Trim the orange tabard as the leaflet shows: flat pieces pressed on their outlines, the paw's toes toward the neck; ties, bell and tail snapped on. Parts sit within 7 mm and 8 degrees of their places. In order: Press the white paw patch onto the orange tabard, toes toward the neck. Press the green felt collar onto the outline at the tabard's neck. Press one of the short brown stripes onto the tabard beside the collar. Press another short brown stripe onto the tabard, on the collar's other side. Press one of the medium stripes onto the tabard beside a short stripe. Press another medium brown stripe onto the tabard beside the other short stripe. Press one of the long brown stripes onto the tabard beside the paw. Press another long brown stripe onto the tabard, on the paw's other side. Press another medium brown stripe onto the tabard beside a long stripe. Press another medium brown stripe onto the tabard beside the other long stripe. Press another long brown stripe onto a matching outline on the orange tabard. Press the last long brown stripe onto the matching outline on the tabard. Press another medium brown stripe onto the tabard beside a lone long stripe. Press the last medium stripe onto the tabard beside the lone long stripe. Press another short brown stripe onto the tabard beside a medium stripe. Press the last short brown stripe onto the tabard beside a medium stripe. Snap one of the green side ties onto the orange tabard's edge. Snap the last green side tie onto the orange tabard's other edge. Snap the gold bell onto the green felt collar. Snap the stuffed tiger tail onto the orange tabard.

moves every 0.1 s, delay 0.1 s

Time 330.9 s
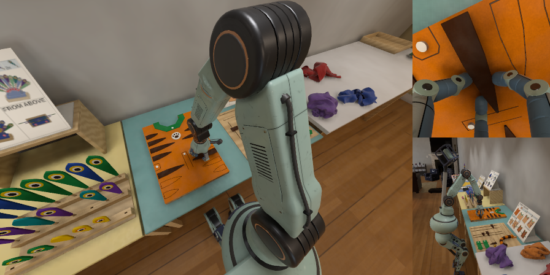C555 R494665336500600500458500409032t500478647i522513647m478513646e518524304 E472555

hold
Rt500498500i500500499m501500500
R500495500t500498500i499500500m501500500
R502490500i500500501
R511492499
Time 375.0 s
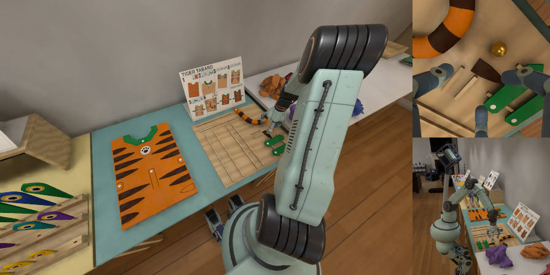C555 R592659378500600499556500417057t500455646i528516635m473516634e563535323 E472555

Rt500512488m504498500
Rt500511492i497499500m502499500
Rt500509496
Rt500499503i497498499m503498499
Rt500495502i499499500m500499500
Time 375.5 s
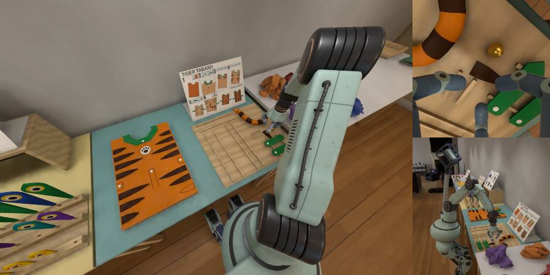C555 R593660379500600500553500415038t500472633i523514633m477513633e564536324 E472555

Rt500499498
Rt500503497
hold
hold
R500519500t500503500
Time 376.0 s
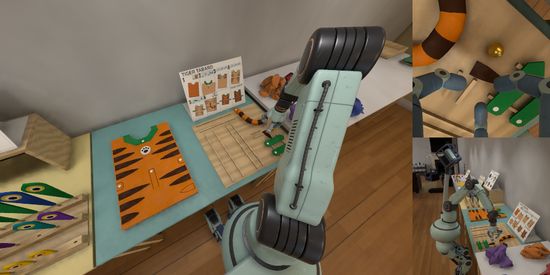C555 R593660379500600500553500415037t500472633i522513633m478512633e564536324 E472555

R500536500
R500532500
R500519500
R500510499
R501506500
